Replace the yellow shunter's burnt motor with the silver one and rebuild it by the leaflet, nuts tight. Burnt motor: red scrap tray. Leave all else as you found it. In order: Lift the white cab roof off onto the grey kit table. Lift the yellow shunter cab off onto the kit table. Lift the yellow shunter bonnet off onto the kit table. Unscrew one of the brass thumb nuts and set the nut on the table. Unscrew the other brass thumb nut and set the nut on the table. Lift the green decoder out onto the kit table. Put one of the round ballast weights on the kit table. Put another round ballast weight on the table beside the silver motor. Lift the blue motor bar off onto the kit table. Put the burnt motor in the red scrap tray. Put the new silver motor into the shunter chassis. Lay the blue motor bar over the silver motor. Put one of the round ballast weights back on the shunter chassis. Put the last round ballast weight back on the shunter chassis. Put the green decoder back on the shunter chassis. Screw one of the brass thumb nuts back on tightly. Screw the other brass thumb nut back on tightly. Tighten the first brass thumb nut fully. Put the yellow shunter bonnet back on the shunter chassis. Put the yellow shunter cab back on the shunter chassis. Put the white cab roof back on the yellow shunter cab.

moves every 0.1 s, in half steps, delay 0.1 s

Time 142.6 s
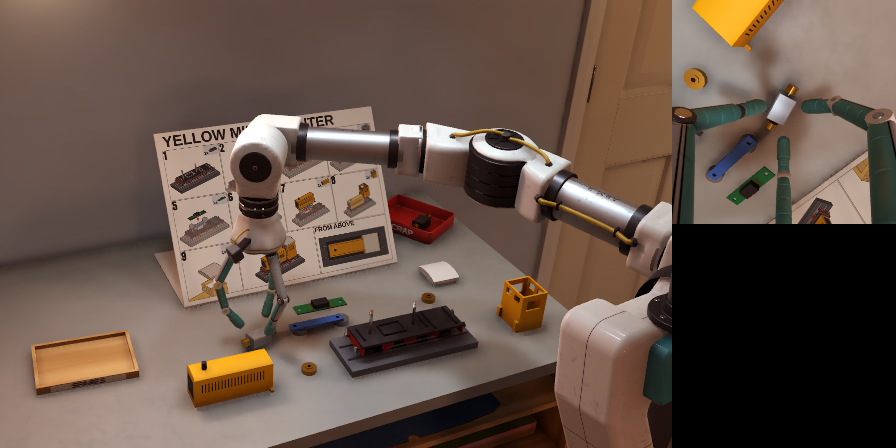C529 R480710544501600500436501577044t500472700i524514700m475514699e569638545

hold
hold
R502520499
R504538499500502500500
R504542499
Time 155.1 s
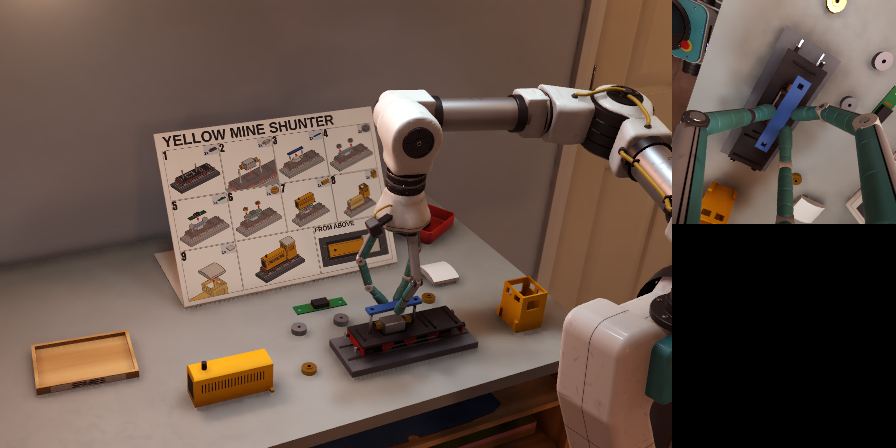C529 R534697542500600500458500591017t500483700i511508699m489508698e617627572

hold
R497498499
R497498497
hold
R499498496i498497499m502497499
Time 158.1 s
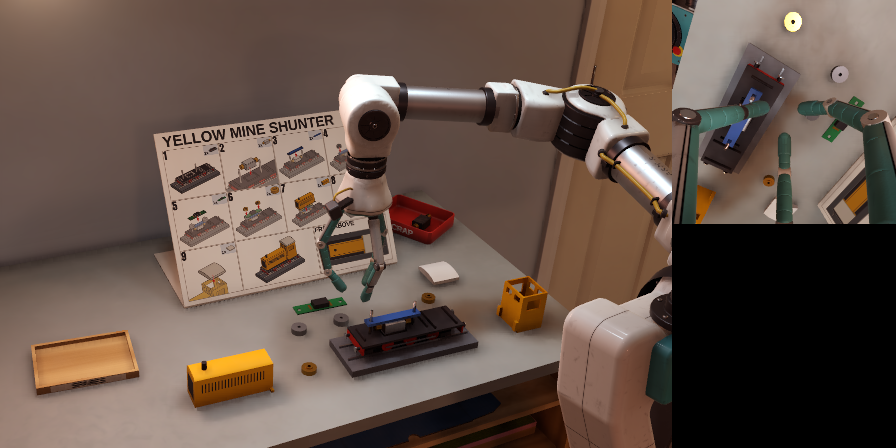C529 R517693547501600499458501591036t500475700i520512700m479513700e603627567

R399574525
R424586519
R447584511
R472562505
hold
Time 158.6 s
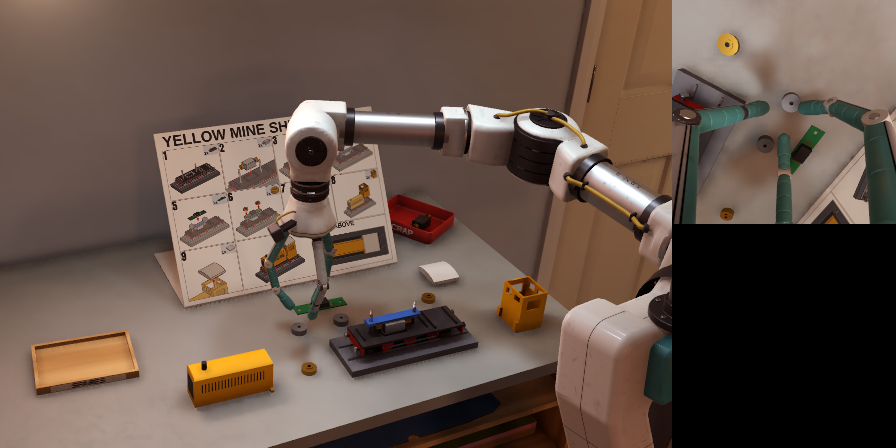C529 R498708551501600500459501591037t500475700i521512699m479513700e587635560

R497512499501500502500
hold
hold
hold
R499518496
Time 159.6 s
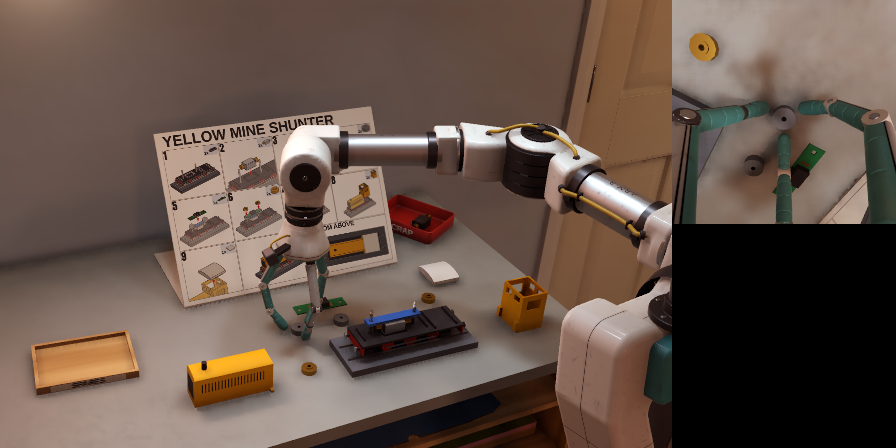C529 R497717552500600500459500591037t500475700i521512699m479513700e586640560

Rt500504500i498499500m502498500
Rt500506500i496497500m504497500
Rt500506500
Rt500506500i496497500m504498500
Rt500506500i496498500m504498500
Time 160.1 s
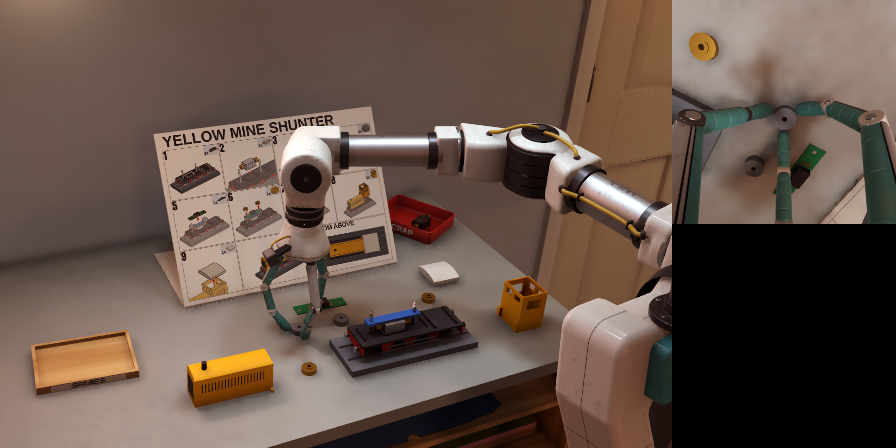C529 R497717552500600500459500591028t500480700i518510699m482510699e586640560

Rt500506500i495498500m504498500
Rt500501500i499500500m501500500
Rt500505498i494496498m506497498
Rt500507497i492495497m508495497
hold
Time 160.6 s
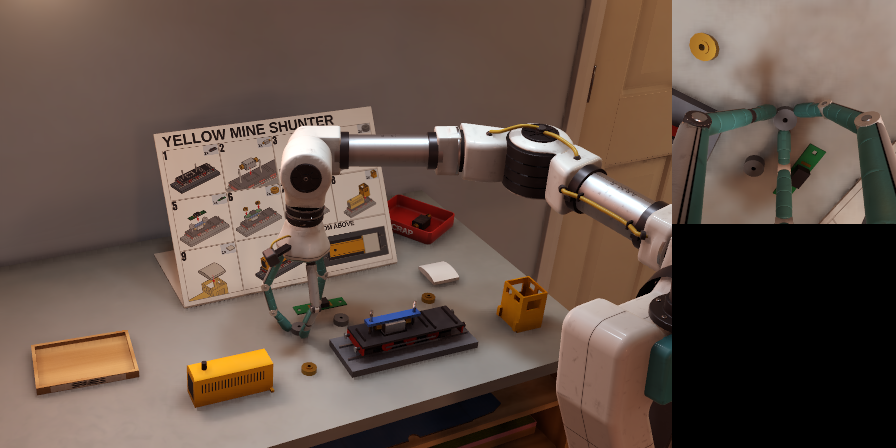C529 R497717552500600500459500591023t500484700i516509700m484509700e586640560

Rt500506498
hold
hold
R506474494
R517450488
R541418476e535450516
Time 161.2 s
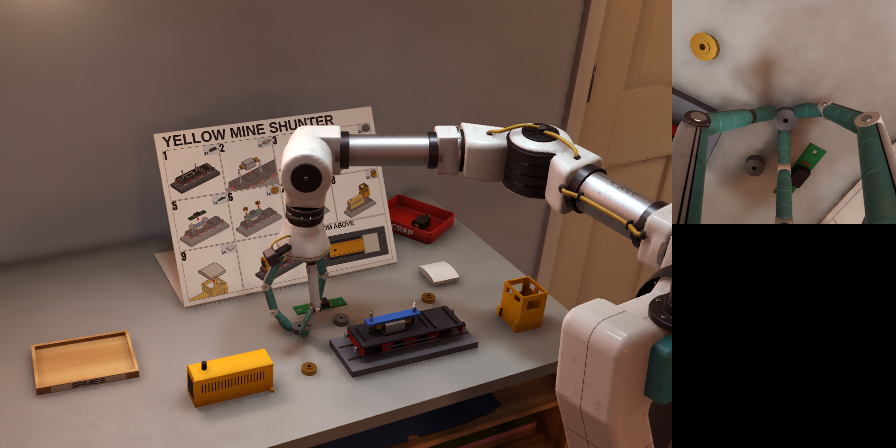C529 R497716552500600500459500591021t500485699i515509700m485509699e586640560

R564402464
R586398453
R598404445
R603416443
R601432444
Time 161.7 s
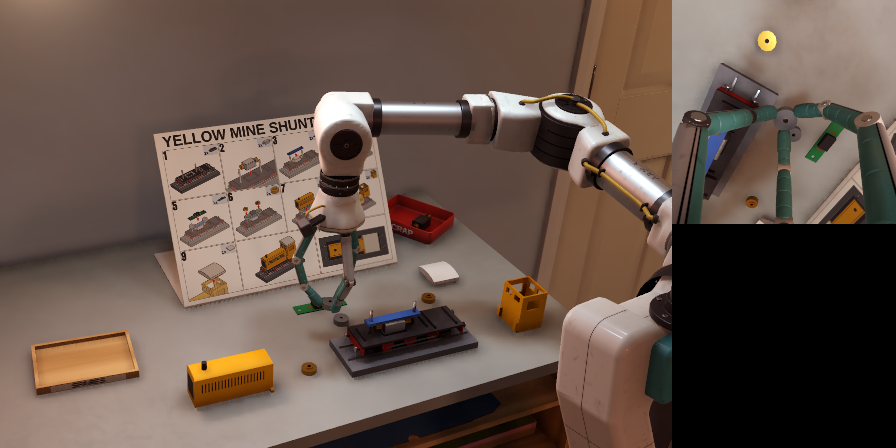C529 R511698545499600500459499591021t500485699i515509700m485509699e597629565

R584466454
R560496466
R533512479
R515510489
hold
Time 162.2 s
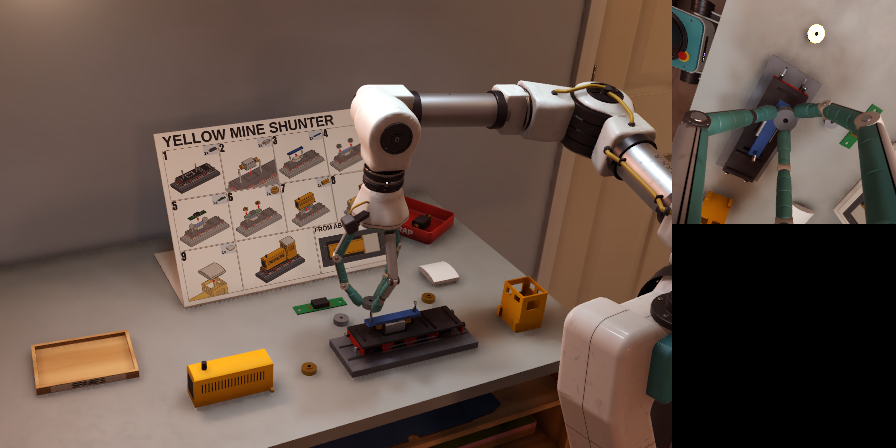C529 R525693537499600500459500591021t500485699i515509700m485509699e608626569

hold
hold
Rt500505499i493494497m508496497
R499500496
R499502496
R499504496
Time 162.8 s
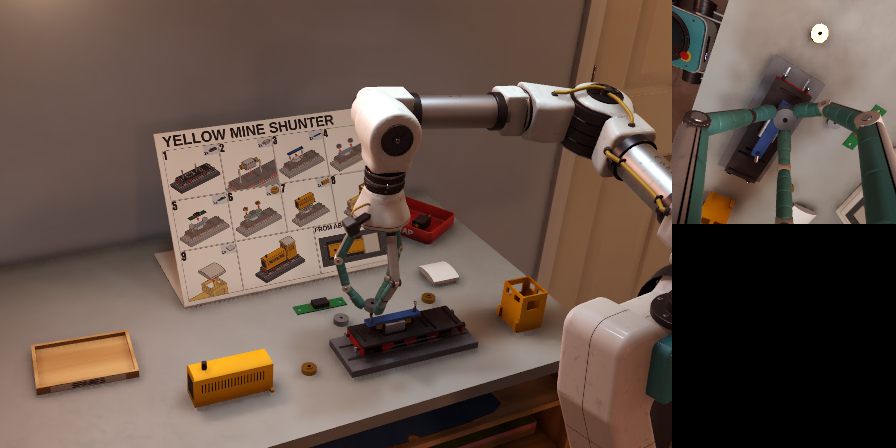C529 R525694537500600500459500591021t500484700i516508699m485509699e608626569

R499506496
R499506496
hold
R499502498
hold
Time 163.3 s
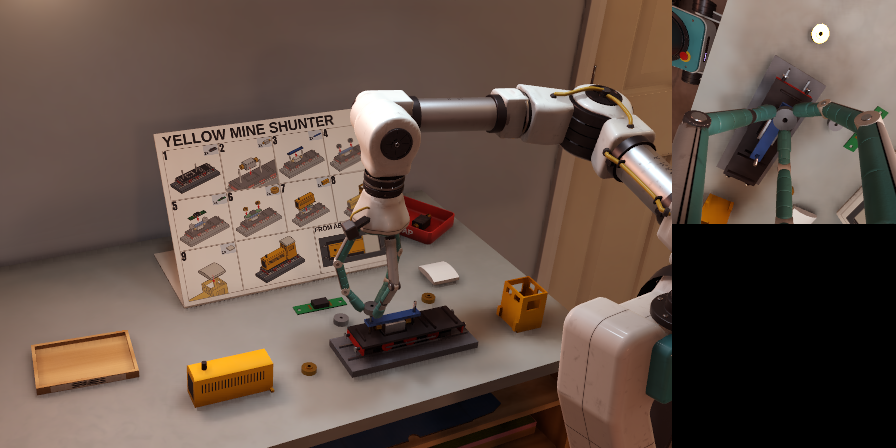C529 R525695537500600500459500591021t500484700i516508699m485509699e608627569

Rt500506498i492496497m506496498
hold
hold
R499510496
R499520496
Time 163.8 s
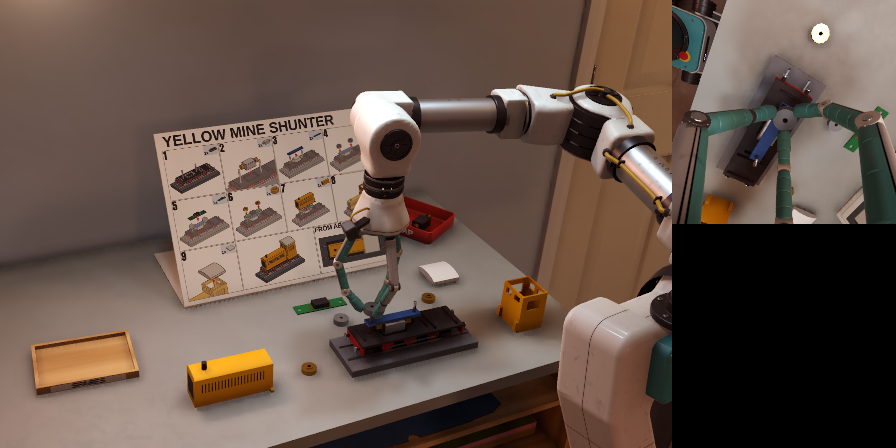C529 R525696537500600500459500591021t500485700i515509699m485509699e608627569

R501526496
R501522497
R501514497
hold
hold
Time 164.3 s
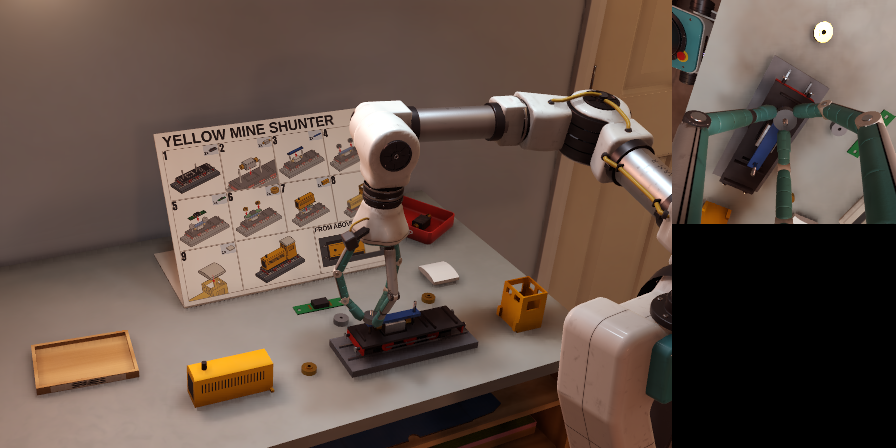C529 R525700537500600500459500591021t500485700i515509699m484509699e608629570

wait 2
Rt500503499i497497499m504498499
Rt500499500i499500500m500500501
Ri501501500m499501500
R499494498t500498500i501501500m498501500
R497470499t500498500i502501500m498501500
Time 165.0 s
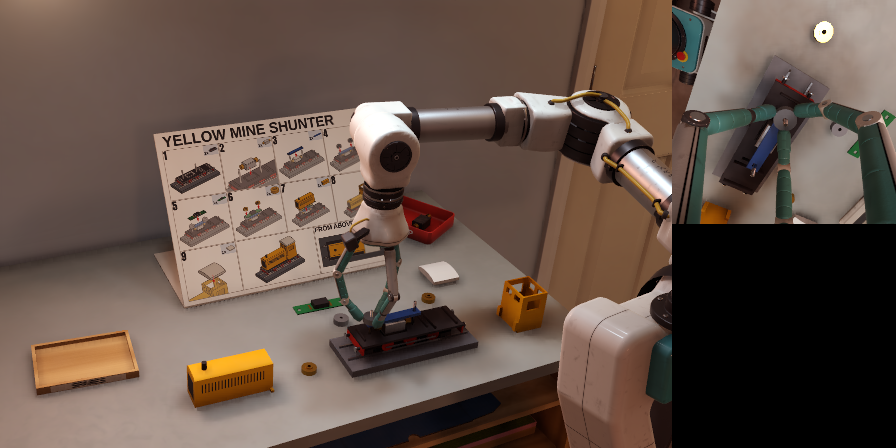C529 R525700537500600500459500591023t500483700i516510700m484509700e608629570

R495444504t500497500i502501500m497501500
R489436518t500493500i505503500m495503500
R481452538i504502500m497502500
R470492562
R461534580e485518499
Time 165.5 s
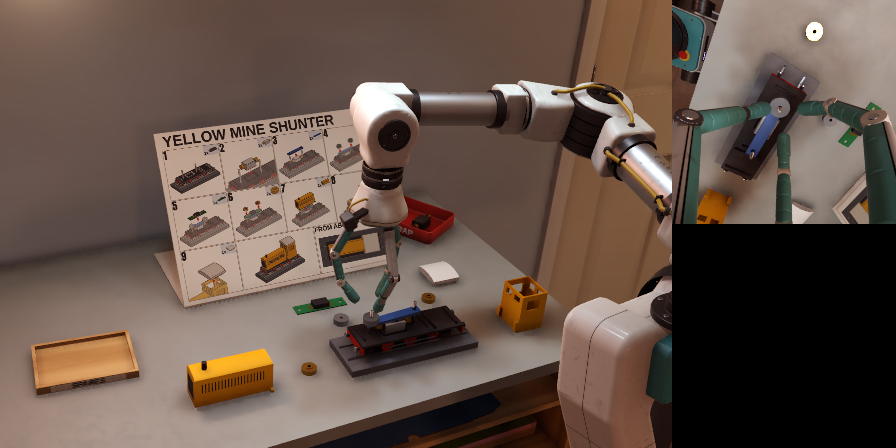C529 R524692540500600500459500591036t500476700i521513700m479512700e608626569

R456568590
R457588588
R465596573
R476592550
R486566528
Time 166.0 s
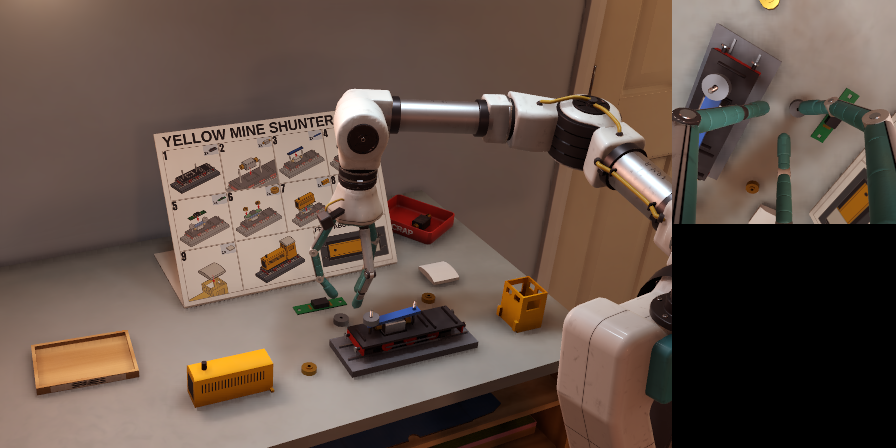C529 R516704556501600499459501591037t500475700i522513700m479512700e604632569

hold
hold
hold
hold
R499518498
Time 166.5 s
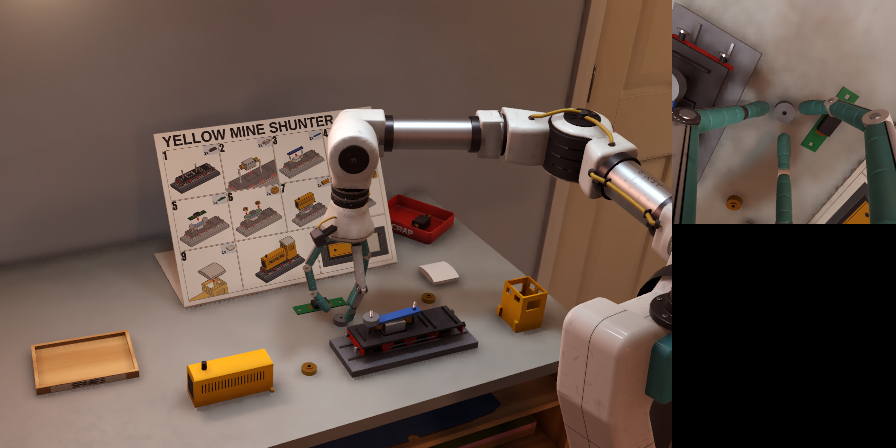C529 R514712560500600500459500591037t500475700i522513700m479512700e603636569

R499534498
R499536498
hold
hold
hold
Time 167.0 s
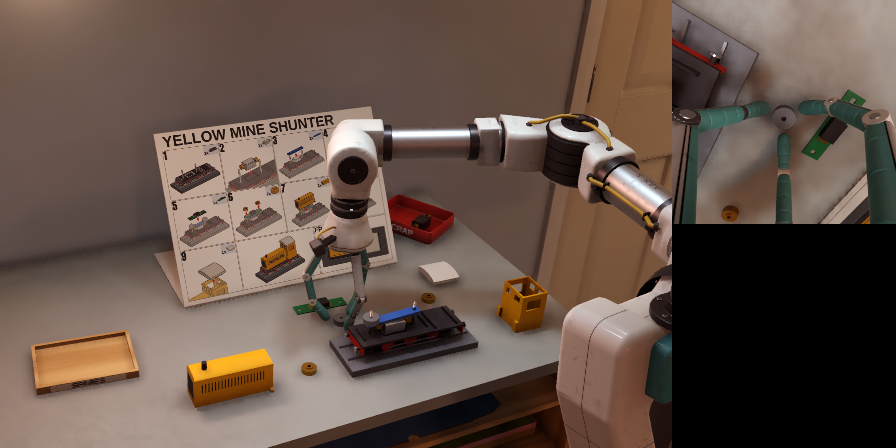C529 R514717560500600500459500591037t500475700i522513700m479512700e603639569

Rt500503500i498498500m502499500
Rt500506500i496497500m504497500
hold
Rt500505500i496498500m504498500
Rt500505500i496498500m504498500
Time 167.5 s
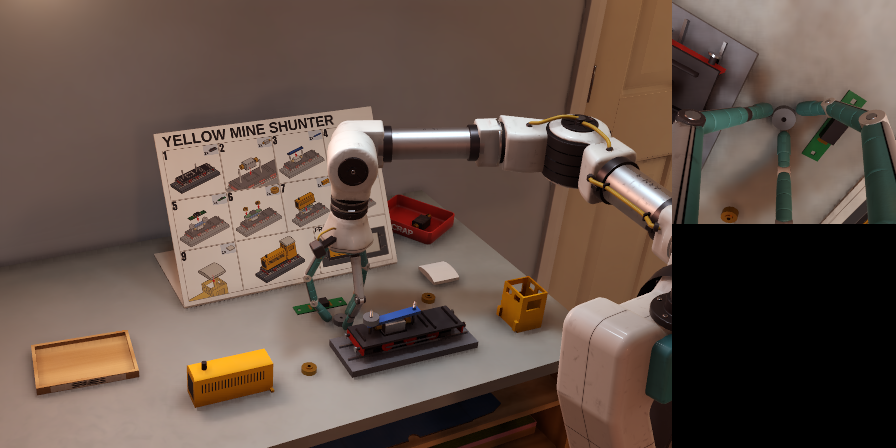C529 R514717560500600500459500591028t500480700i518510699m482510699e603639569

Rt500506500i496498500m504498500
Rt500501500i499500500m504498500
Rt500504498i495497498m505497498
Rt500506497i492495497m508495497
Rt500506498m507496497
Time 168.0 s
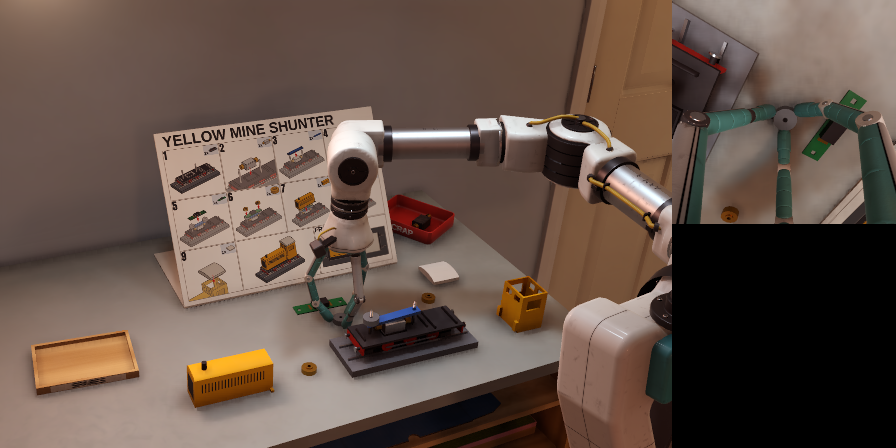C529 R514717560500600500459500591023t500484699i516509700m485509700e603639569

hold
Ri493496498
hold
hold
R508476493
R517450488
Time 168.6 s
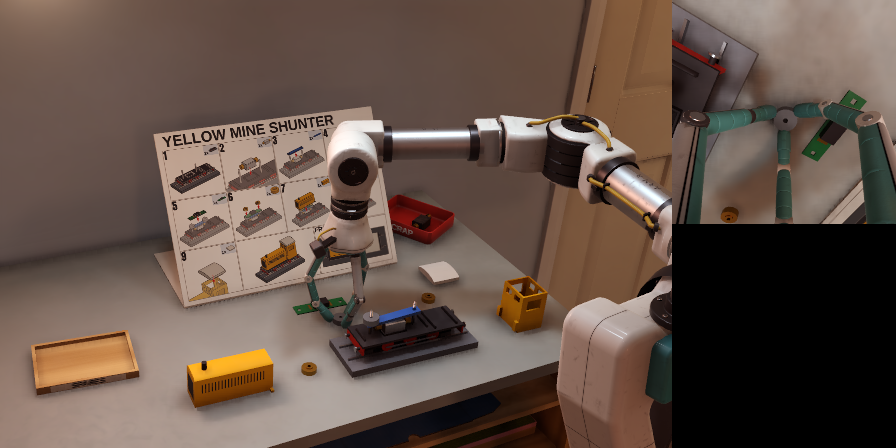C529 R514717560500600500459500591022t500484699i516509699m485509699e603639569

R541418476
R563402462
R586398453
R598404447
R603416443
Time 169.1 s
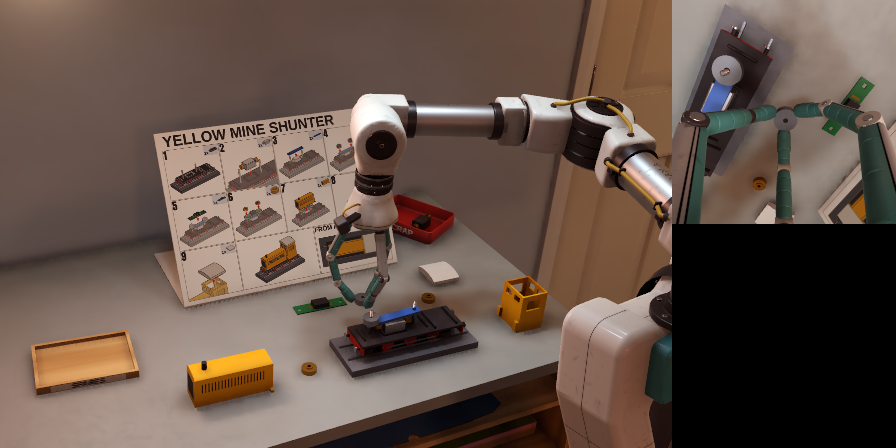C529 R525702555499600500459499591022t500484699i516509699m485509699e611632571

R601432444e579462510
R583466452e564482509
R560496466e549496507
R533512479
R515510489
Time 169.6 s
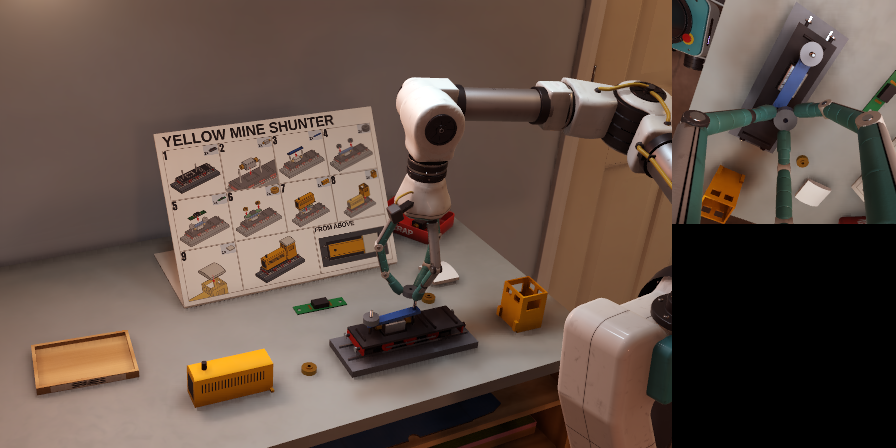C529 R542693546499600500459499591022t500484699i516509699m485509699e626626574

hold
Ri492496498m508497498
hold
hold
R499500496
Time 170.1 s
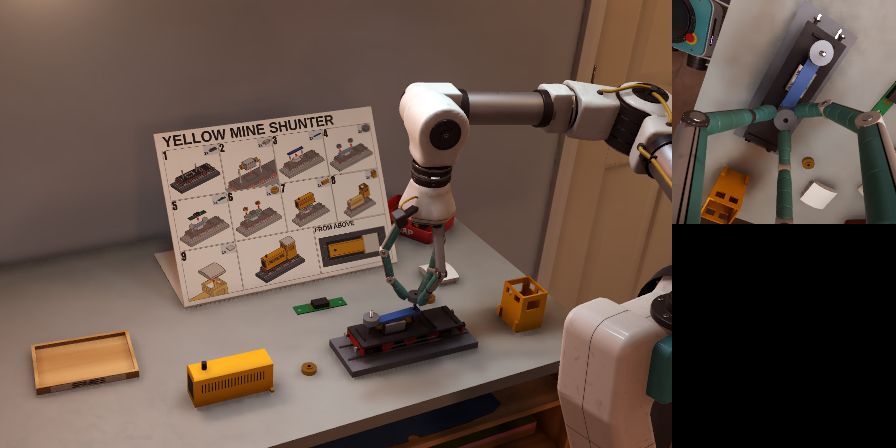C529 R543694545500600500459500591022t500484699i516509700m485510699e627626574

hold
R499504496
R499504496
R499504498
R499504498
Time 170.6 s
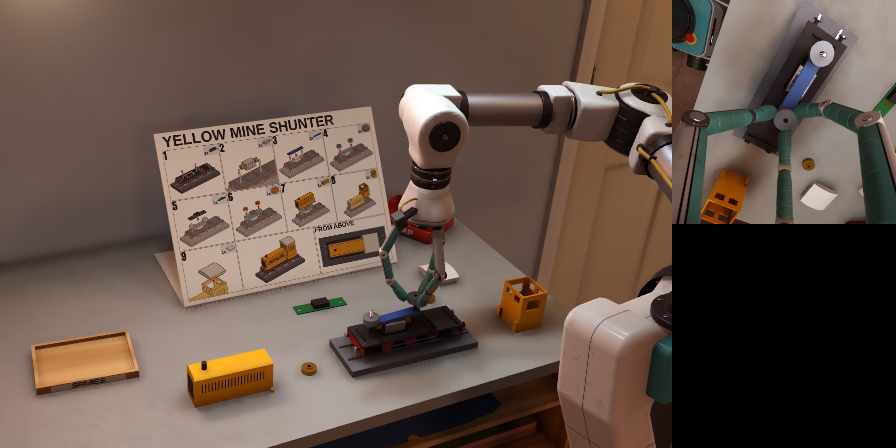C529 R543695545500600500459500591022t500484699i516509700m485510699e627627574

hold
hold
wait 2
R499508496
R499520496
R499526496
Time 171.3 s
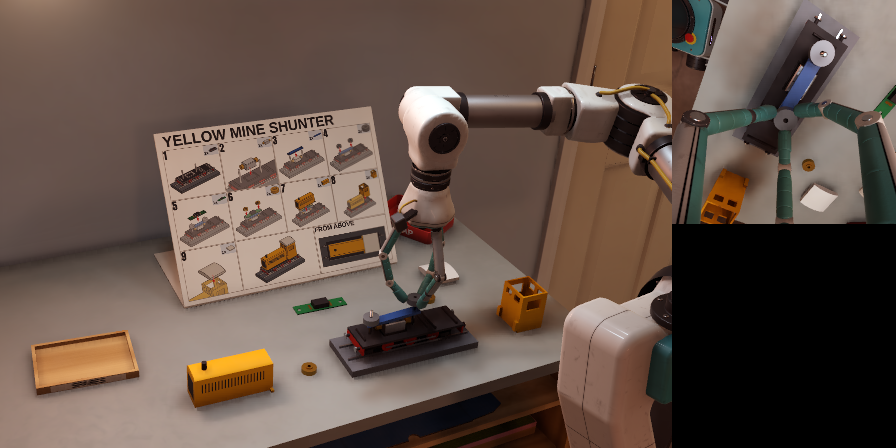C529 R543696545500600500459500591022t500484699i516509700m485510699e627627574

R499522498
R499514498
hold
Rt500504499i491497497m507496497
hold
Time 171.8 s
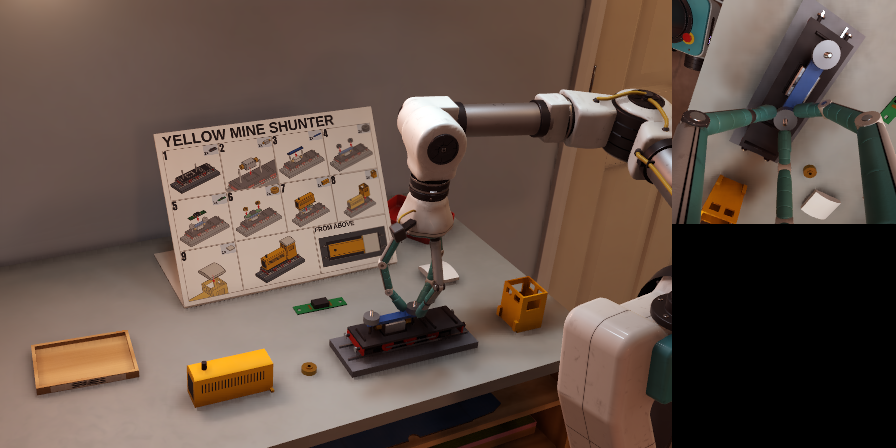C529 R543700545500600500459500591022t500484699i516509700m485510699e627629574

hold
Rt500503499i494498498m505497498
Rt500501500i499499500m502499500
Rt500499500i501500500m500501500
R499494496t500499500i502501500m499501500
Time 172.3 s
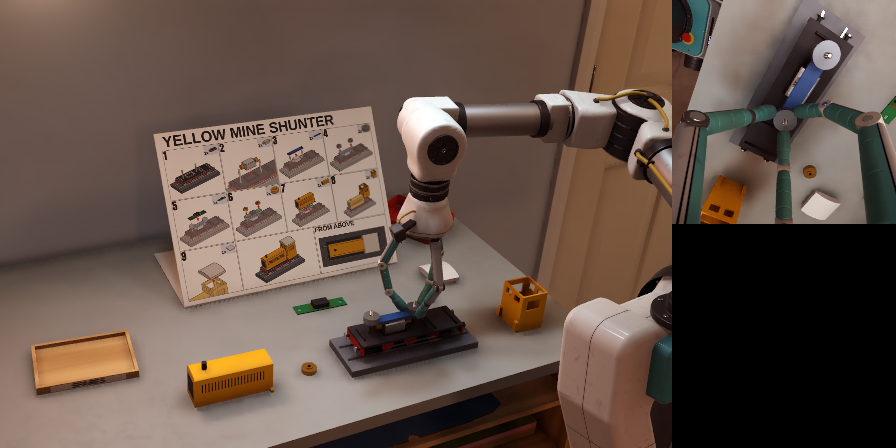C529 R543700545500600500459500591022t500484699i515510699m484509699e627629574

R499474496t500498500i502501500m499501500
R496454499t500497500i502501500m498502500
R479452513t500493500i505502500m495503500
R457470529i504502500m496502500
R428504549
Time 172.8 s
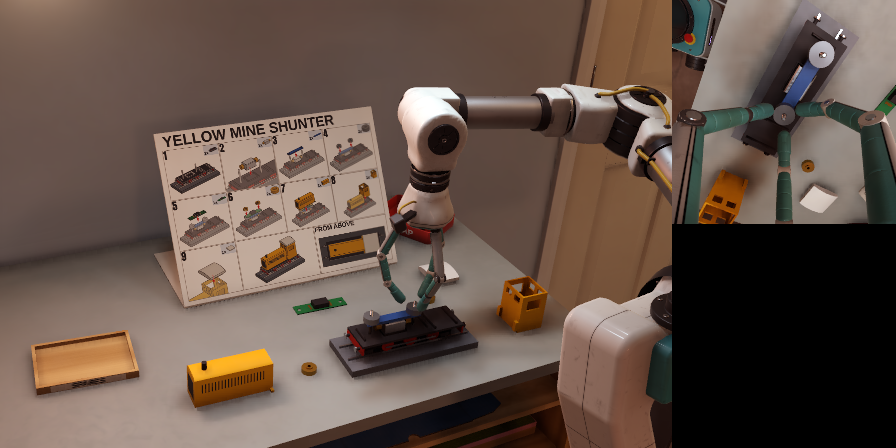C529 R542695546500600500459500591030t500479700i519511699m481511699e626627574

R407532562500502500500
R395550572
R390558576
R388562577
R390562576
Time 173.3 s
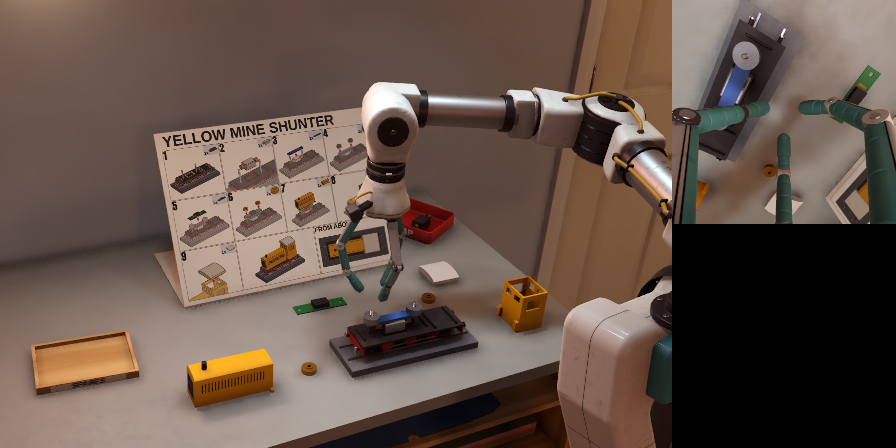C529 R525700558501600499460501591037t500476699i522513700m478512699e613631572

R399558571503502501500
R413548562
R442532540
R467516521
hold
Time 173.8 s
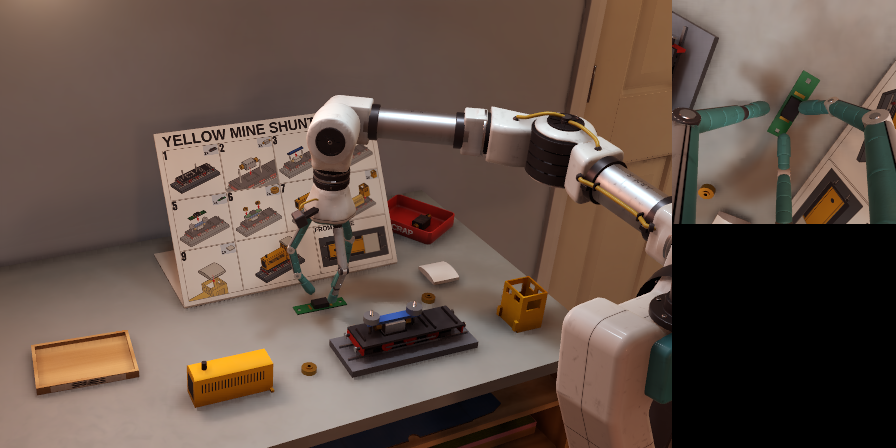C529 R506711571501600499460501592037t500476699i522513700m478512699e595638565

R498500501
hold
hold
R499518498
R500534500
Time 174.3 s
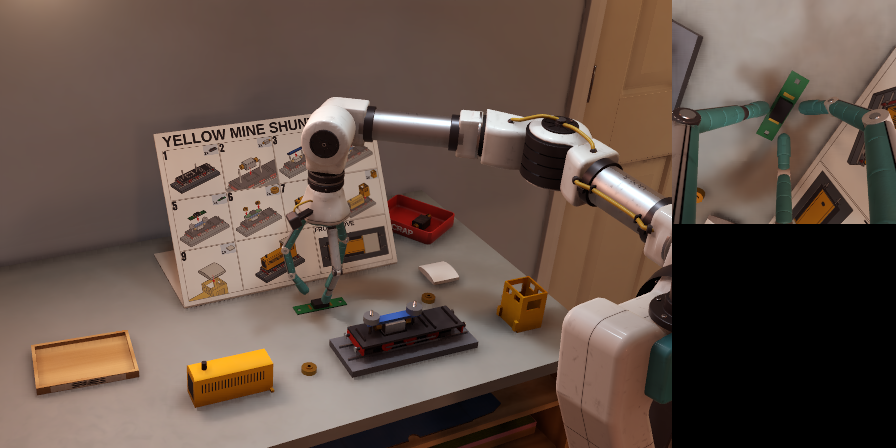C529 R505712572500600500460500592037t500476699i522513700m478512699e594638565

R500536500
hold
hold
R499500496
hold
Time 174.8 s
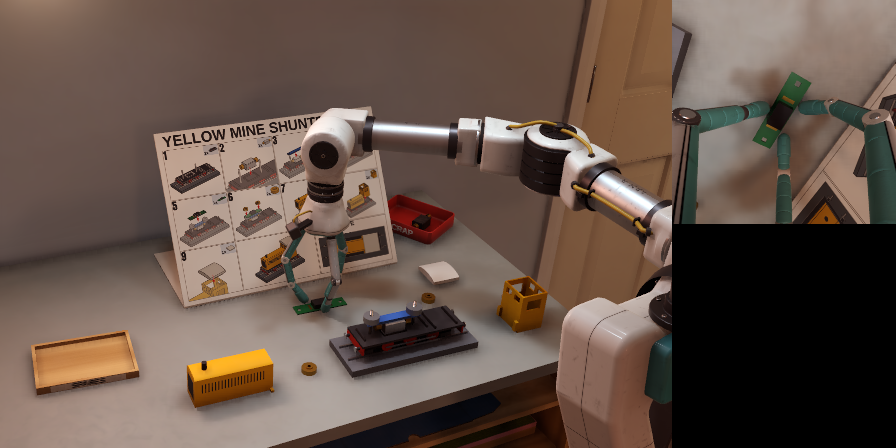C529 R505717573500600500460500592037t500476699i522513700m478512699e594641565

hold
Rt500506500i495497500m505497500
Rt500510500i491495500m509495500
Rt500504499i495497499m505497499
Rt500504498i494496498m506497498
Rt500507498i494495498m506495498
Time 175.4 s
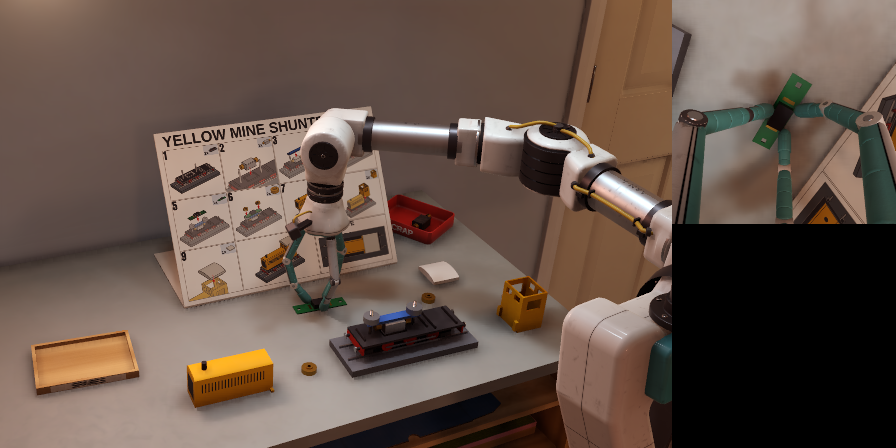C529 R505717573500600500460500592025t500481700i516510700m484510700e594641565

Ri496495499m504495499
hold
Ri498494499m501494499
Ri499494499
hold
R503496495
R510482486e508486504
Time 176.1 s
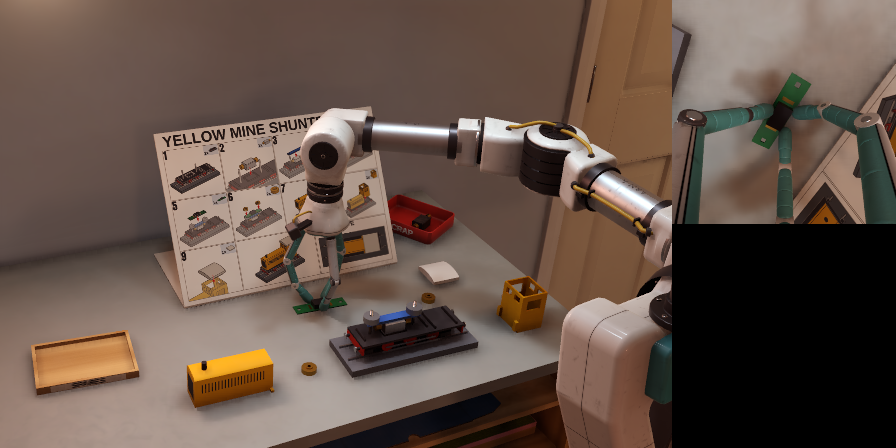C529 R505717573500600500460500592022t500481700i513510699m487509699e594641565

R523466474
R540446455
R557432437
R570428424
R576424418
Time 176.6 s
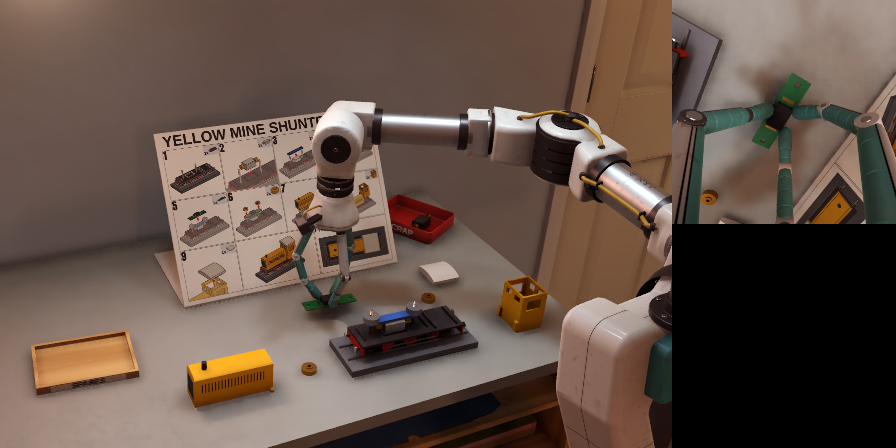C529 R510711567500600500460500592022t500481700i513509699m487509699e599636567

R578426416
R578428416
R576434416
R573444421
R559468435
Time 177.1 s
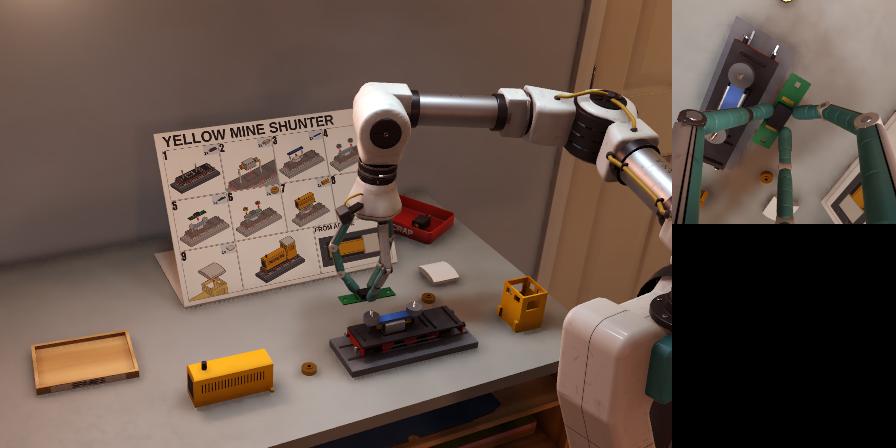C529 R525697552499600501460499592022t500481700i513509699m487509699e612628571

R541492453
R522506472
hold
hold
hold
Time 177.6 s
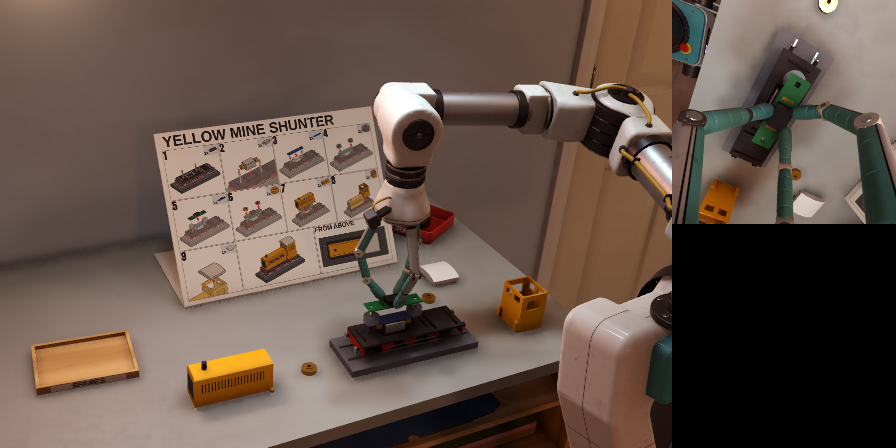C529 R533694543500600500460500592022t500481700i513509699m487509699e617627572

hold
hold
R499500498500498500500
R499502498500496500500
R499504498
R499504498
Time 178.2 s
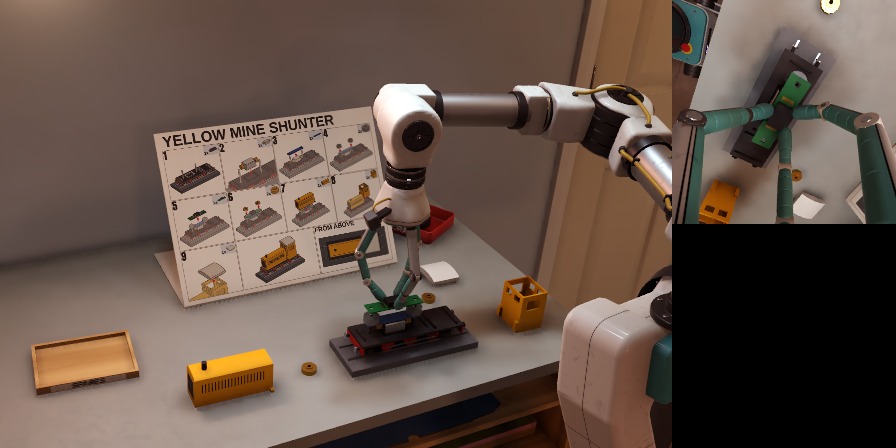C529 R533694543500600500460500591022t500481700i513509699m487509699e617627572

R499504498
R499504498
hold
hold
hold
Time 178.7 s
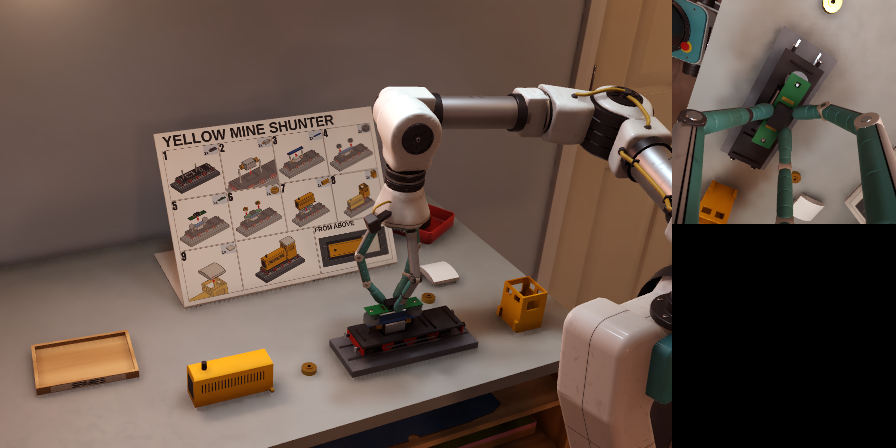C529 R533696543500600500459500591022t500481700i513509699m487509699e617628572

hold
R499504496
R499512496e504498501
Re503504501
hold
hold
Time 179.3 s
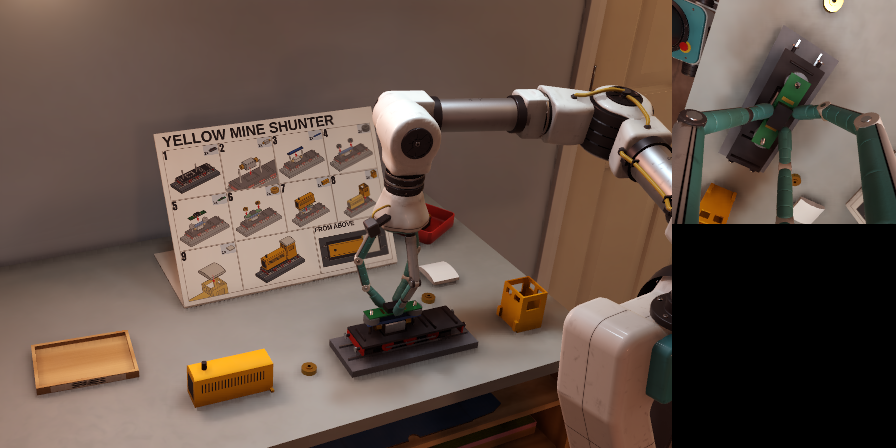C529 R533697543500600500459500591022t500481700i513509699m486509699e617628572

R501500497
hold
hold
R499500498502498499500t500504499i500497500m500497500
Rt500501500i499500500m499500500
Rt500499500i501501500
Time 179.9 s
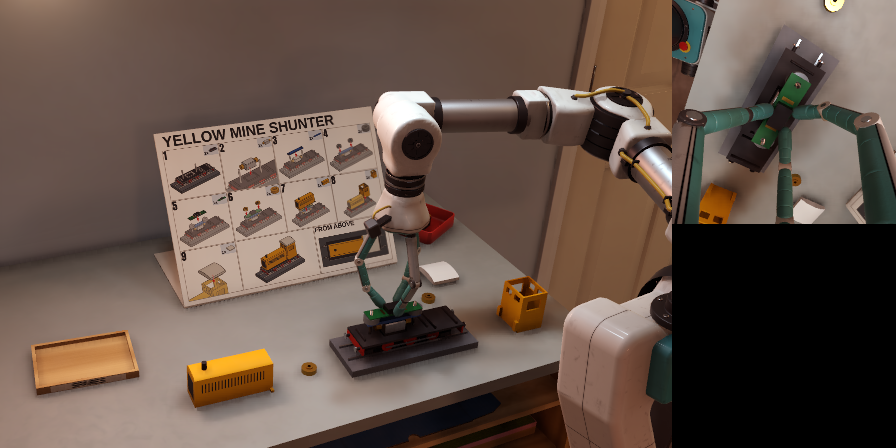C529 R533697543500600500458500591022t500481700i513510699m487509699e617628572

R499494498500500500500t500498500i502501500m498501500
R499474498t500497500i503501500m498501500
R496450495500500500500t500497500i503501500m497502500
R481446487500492500500t500497500i505502500m495502500
R460458475500482500500i505502500
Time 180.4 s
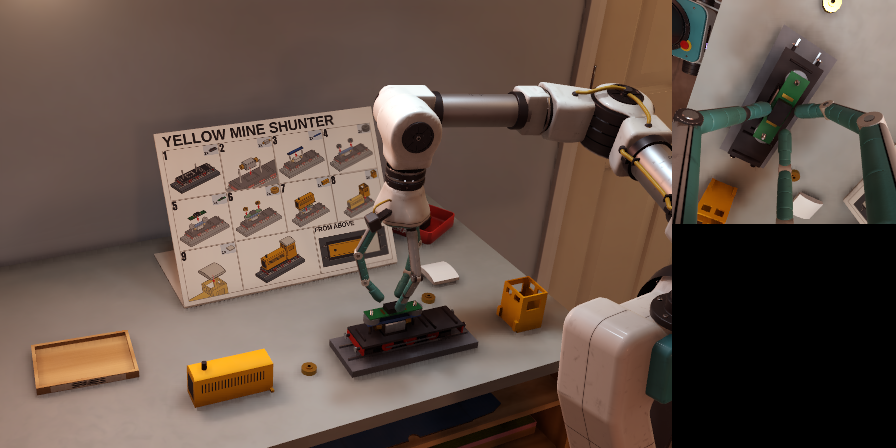C529 R533693543500600500458500591029t500477700i516511699m483511699e617627572

R433490463500470500500i504501500m497501500
R412518451500462500500
R399542443500456500500m499500500
R394558440500452500500e396526460
R397570443500452500500e400534457
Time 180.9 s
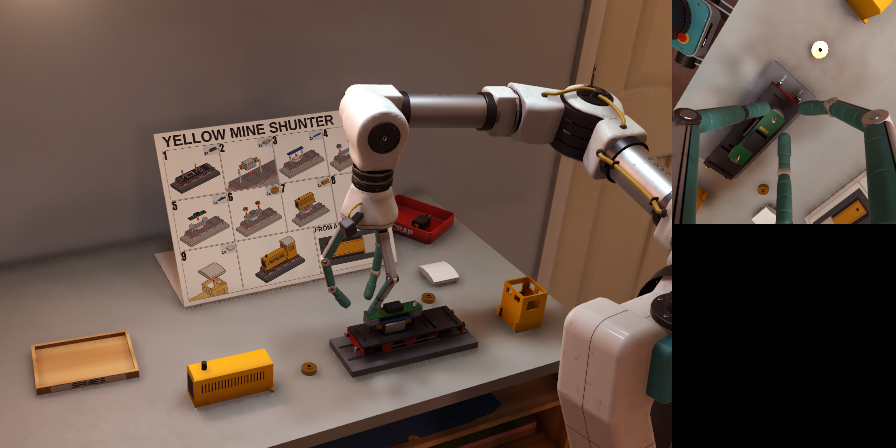C529 R519694535500600500439501579036t500476700i521512699m479512699e604626568

R405578447501456502500e408538457
R422582456501464502500e427550465
R443580468501474502500
R468558481
hold
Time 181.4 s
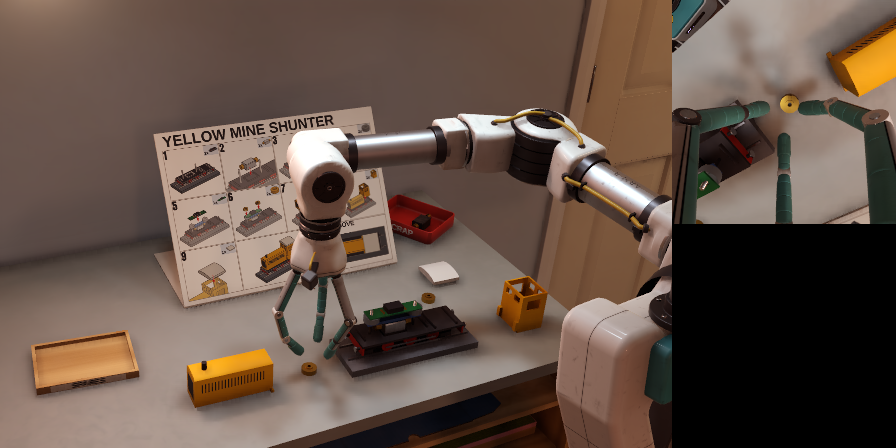C529 R503710527501600500421501561036t500476700i521512699m479512699e586634559

R496510495
hold
hold
R499518498
R499536498
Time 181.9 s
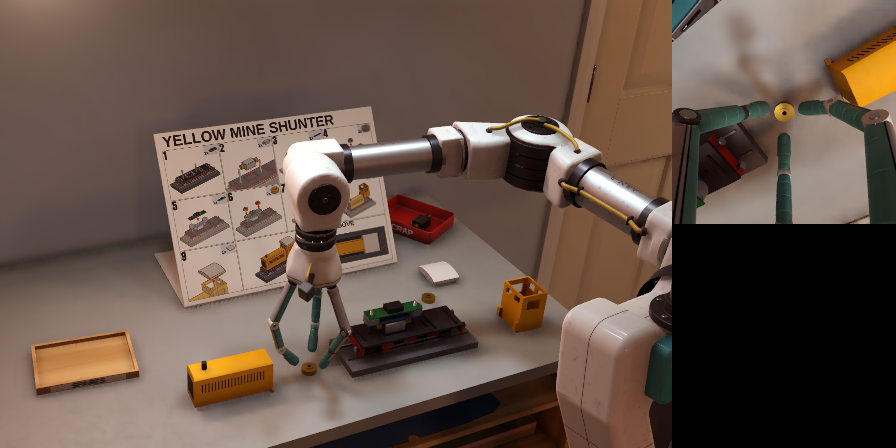C529 R502712526500600500420500560036t500476700i521512699m479512699e584636559

R499536498
hold
hold
hold
Rt500503500i498499500m502499500
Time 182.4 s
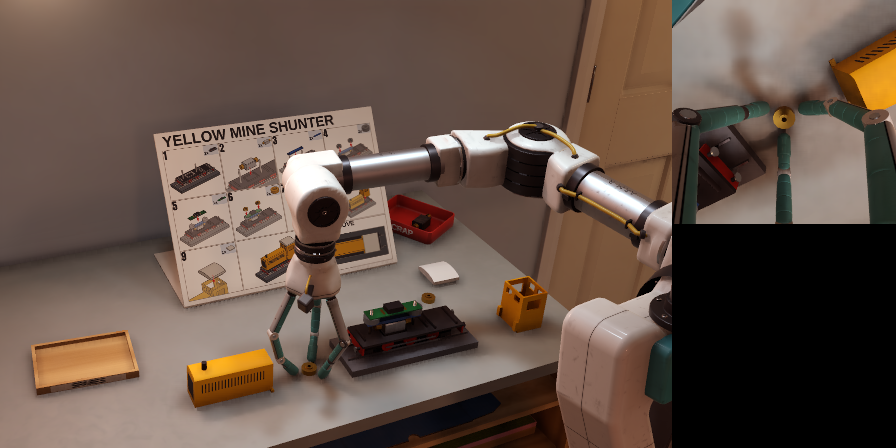C529 R502717526500600500420500560036t500476700i521512699m479512699e584639559

R499500498t500506500i496497500m504498500
hold
Rt500506500i496498500m504498500
Rt500506500i496498500m503498500
Rt500506500i496498500m503498500
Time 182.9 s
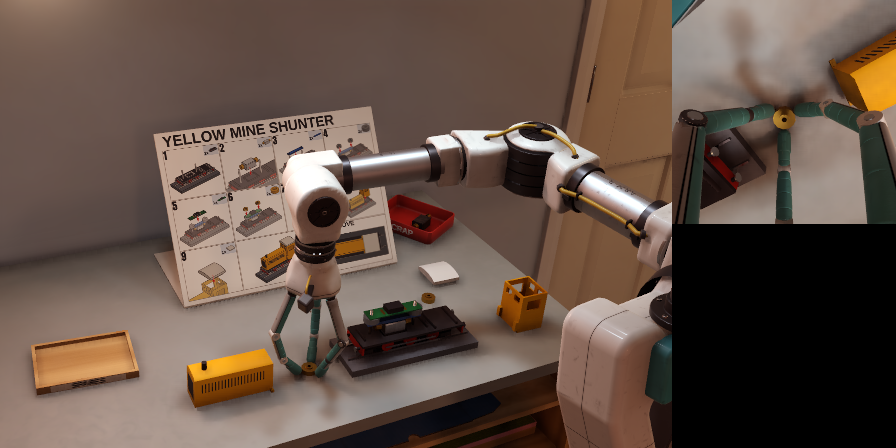C529 R502717526500600500420500560024t500482700i516510699m484510699e584639559

Rt500501499i500499500m504498500
Rt500504499i497497499m503498499
Rt500507497i492495497m508495497
Rm507496497
Rt500507498
hold
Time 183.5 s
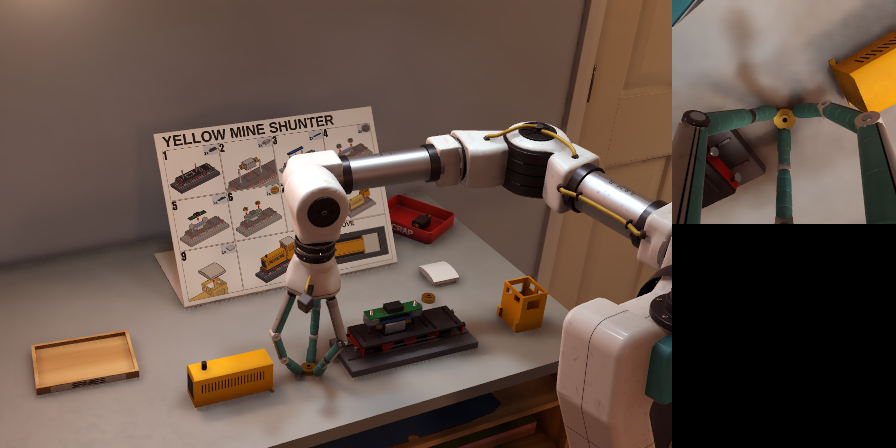C529 R502717526500600500420500560020t500485699i515509699m485509699e584639559

hold
R506476500502496499500
R514452504502490499500
R532422513500480500500
R551404521500468500500
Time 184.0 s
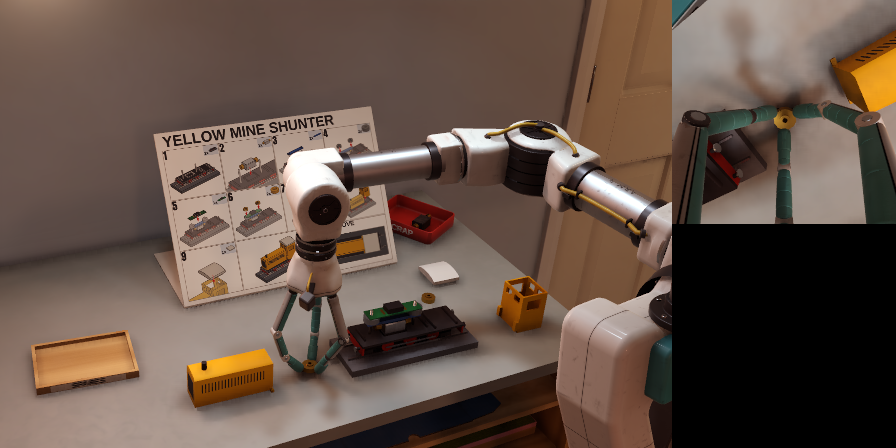C529 R502715526500600500419500558020t500485699i515509699m485509699e585638559

R571398531500456500500
R584400538500448500500
R590412538499446498500
R588430536499448498500
R571466529499458498500
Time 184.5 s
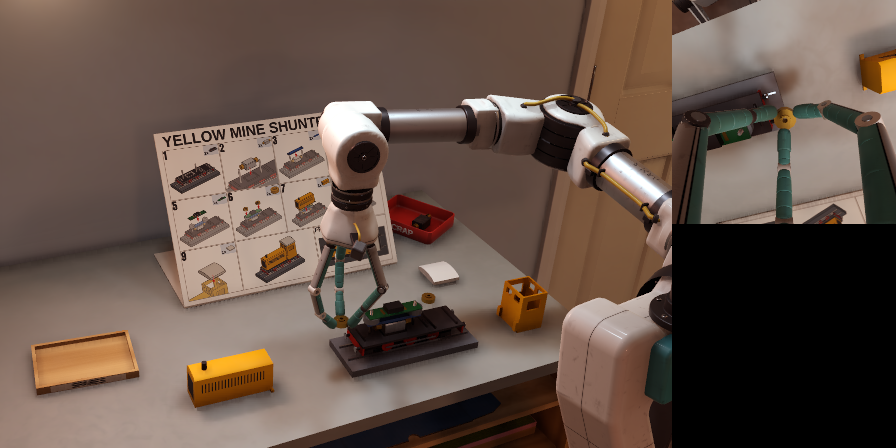C529 R515697533500600500406499534020t500485699i515509699m485509699e598629566

R549498520499470498500
R527512510501482497500
hold
hold
hold
